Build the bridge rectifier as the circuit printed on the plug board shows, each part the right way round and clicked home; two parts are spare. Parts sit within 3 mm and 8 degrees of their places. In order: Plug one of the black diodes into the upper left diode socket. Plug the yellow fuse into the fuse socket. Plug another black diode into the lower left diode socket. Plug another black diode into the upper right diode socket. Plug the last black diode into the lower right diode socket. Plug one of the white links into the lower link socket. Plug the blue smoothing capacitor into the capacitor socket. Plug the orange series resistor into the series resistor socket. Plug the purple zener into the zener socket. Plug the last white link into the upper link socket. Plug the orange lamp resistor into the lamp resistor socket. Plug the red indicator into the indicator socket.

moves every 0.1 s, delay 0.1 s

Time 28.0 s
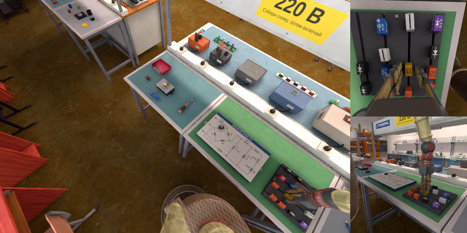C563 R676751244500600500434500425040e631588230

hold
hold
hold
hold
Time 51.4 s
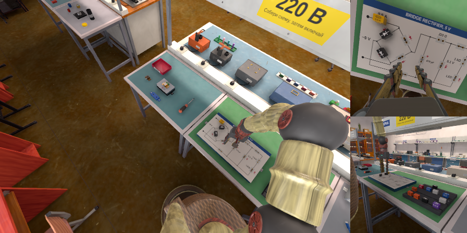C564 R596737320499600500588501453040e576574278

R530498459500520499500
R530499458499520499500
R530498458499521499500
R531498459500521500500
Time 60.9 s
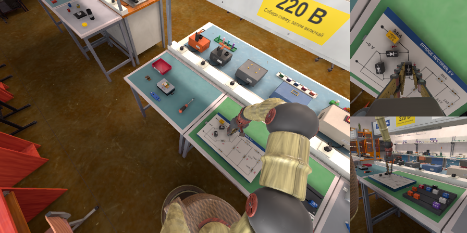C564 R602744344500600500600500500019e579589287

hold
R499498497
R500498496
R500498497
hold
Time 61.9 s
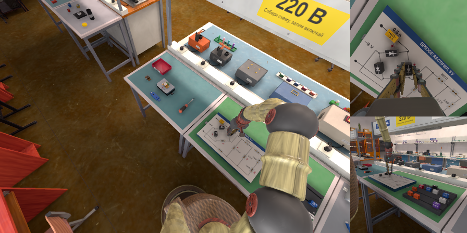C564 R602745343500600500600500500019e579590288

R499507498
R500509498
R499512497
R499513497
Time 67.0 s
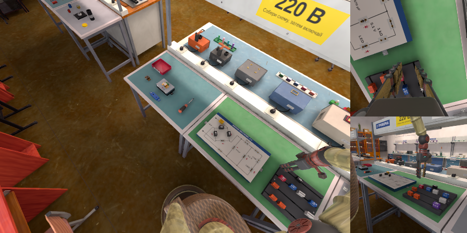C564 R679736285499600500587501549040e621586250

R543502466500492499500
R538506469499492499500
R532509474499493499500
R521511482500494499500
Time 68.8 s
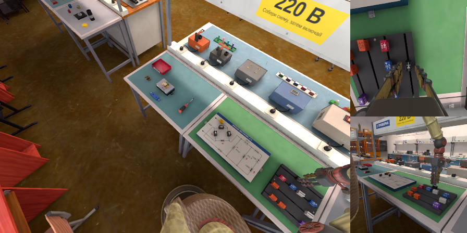C563 R701743268499600500577501564040e635597240

hold
hold
R498503499
R498509499500499499500
R498515499
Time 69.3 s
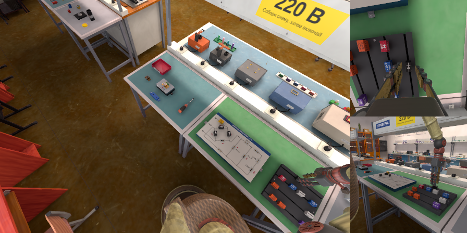C563 R701744268499600500577501564040e635597240

R499515500500500500460
R499512499
R499506499
hold
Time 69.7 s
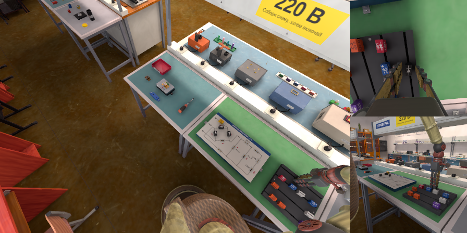C564 R701750268500600500577501564040e636602241

R498499499
hold
R499499500
hold
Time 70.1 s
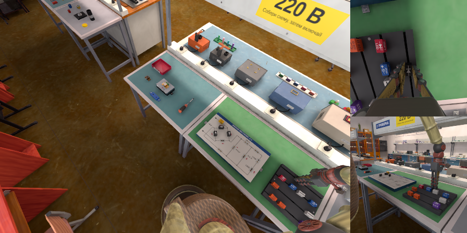C564 R701751268500600500577500564020e636603241

hold
hold
hold
R499494500
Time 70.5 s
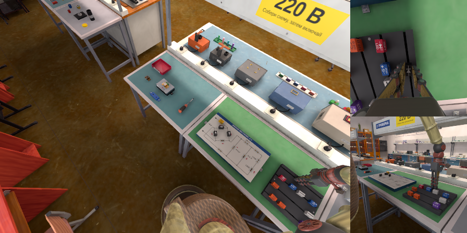C563 R701751268500600500577500564019e636603241

R499487500
R499474500
R497465500500501500500
R493464503500506500500
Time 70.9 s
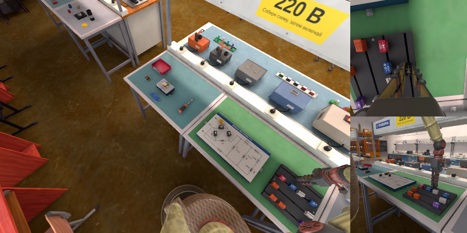C564 R700744268500600500577500564019e635599240

R487471507500512500500
R478481513500517500500
R470490518500519500500
R463496521500520500500
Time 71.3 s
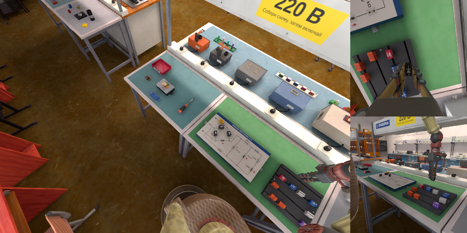C563 R694734272500600500587500549019e630588241

R461497522500520501500
R460498522500521501500
R461498521500521501500
R461498521500520500500
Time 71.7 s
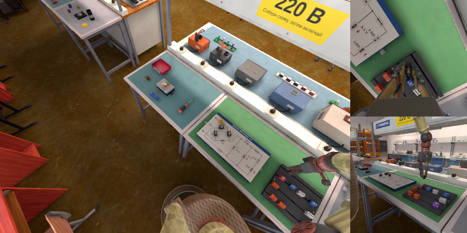C564 R678734281500600500598500521019e623583247

R461499521500520500500
R461498522500521500500
R461498521500521501500
R461498521500520501500
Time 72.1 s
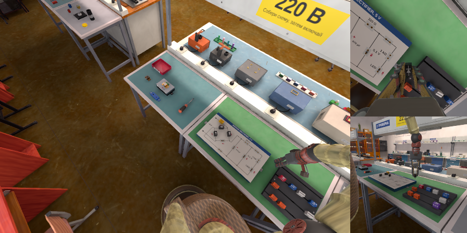C564 R662734290501600500600499491019e615579253

R461499521500520501500
R462498522501520500500
R461499520501521500500
R462498520500521500500
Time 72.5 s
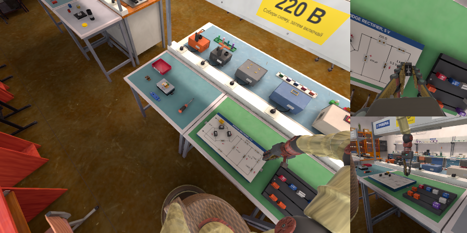C564 R646734299500600500593499463019e606576260

R462497521500520501500
R462498522500520501500
R461499521501521500500
R461499521501521500500
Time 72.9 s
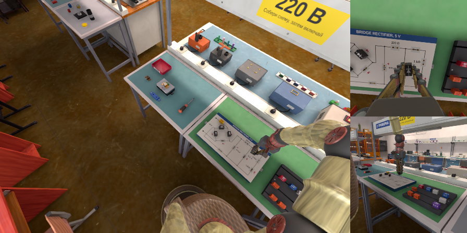C564 R630734309500600499578499437019e597575266

R461498521501520501500
R462498521500520501500
R462498520500521500500
R462498521500521500500
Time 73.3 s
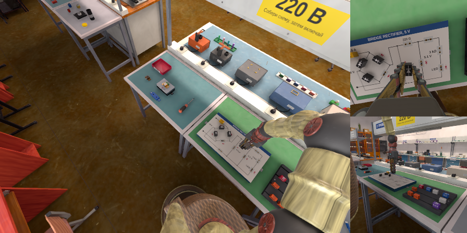C564 R614734318500600500556499417019e588574272

R462498521501521500500
R463500521501520501500
R464503519501520501500
R469510516500520501500
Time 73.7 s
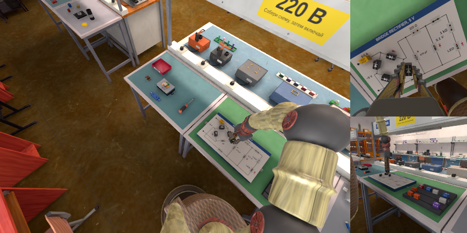C564 R598734327500600500529500404019e578574277

R476516513500520500500
R486519507500516500500
R493517503501512500500
R498512499501507500500
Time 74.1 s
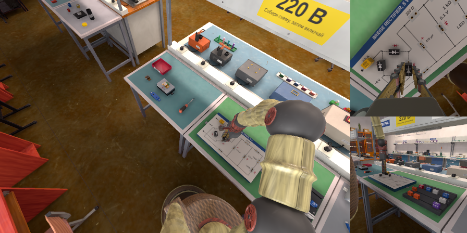C564 R590741331500600499504499400019e573580283

R499505499
R500500499
hold
hold
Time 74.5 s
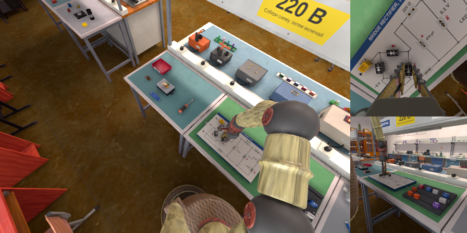C564 R589744332500600500500500400019e573583285

hold
hold
R501499498
hold
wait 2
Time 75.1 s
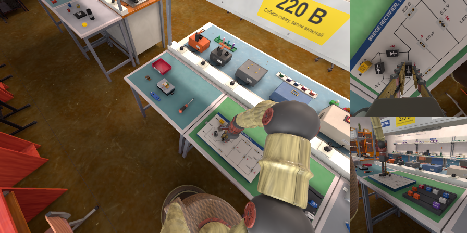C564 R590745331500600500500500400019e573583285

R500500498
R500503498500501500500
R500505498
R500506498
R499507498
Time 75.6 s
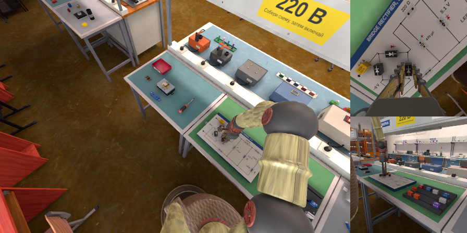C564 R590746331500600500499500400019e574584285

R499511496
R500512496
R500511496
R499512495500500500500
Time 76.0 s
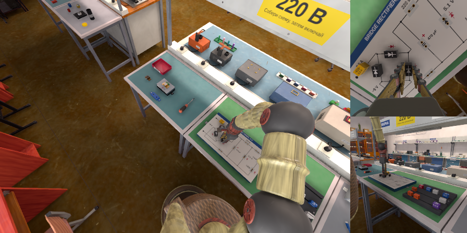C564 R590749332500600500499500400019e574587287

R499512495
R499513495
hold
hold
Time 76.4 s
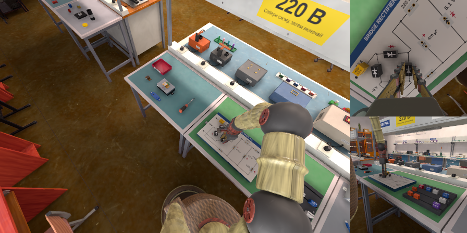C563 R591750333501600502500502400019e575588289

R500506497
R500500498
R500497498
R500496498
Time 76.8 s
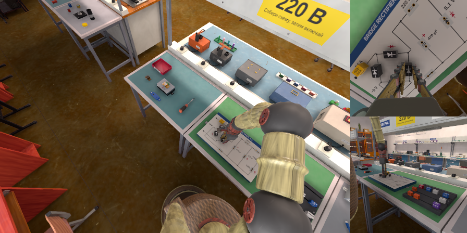C564 R590750332500600500499500400019e575587287

hold
hold
R500498498500500500513
R500500498
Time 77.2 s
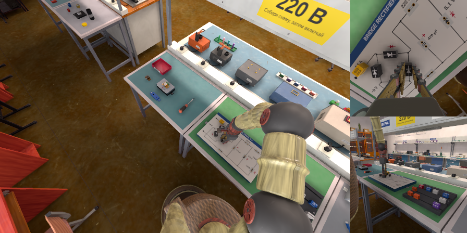C564 R590750331500600500499500400019e574587286

R500501498
hold
hold
hold
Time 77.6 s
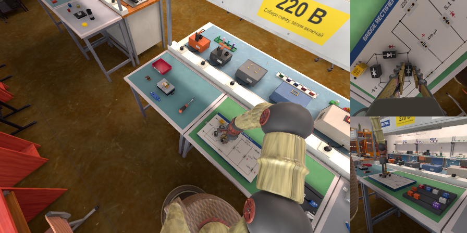C564 R590750331500600500499500400025e574587287

hold
hold
hold
hold
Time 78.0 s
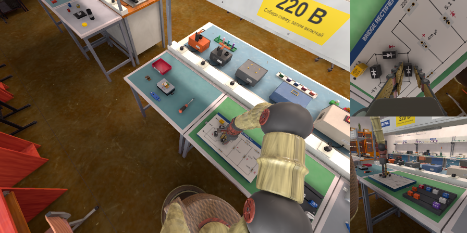C564 R590750331500600500499500400032e574587287

R500492499
R500485499
R501474498500498500500
R503469493500494500508
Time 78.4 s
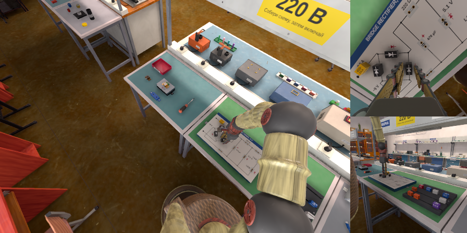C564 R590747331500600500500500400032e574585286

R511471488500489500500
R518479479500484500500
R526489473500481500500
R531495467500480500500
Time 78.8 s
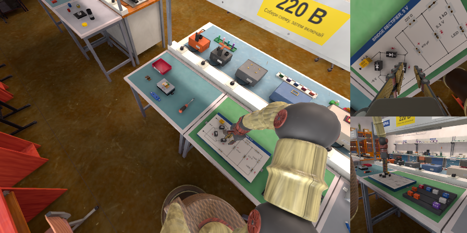C564 R596737326500600501518501402033e576576280

R532498465499480500500
R532498464499480500500
R532498465500480500500
R532499464500480500500
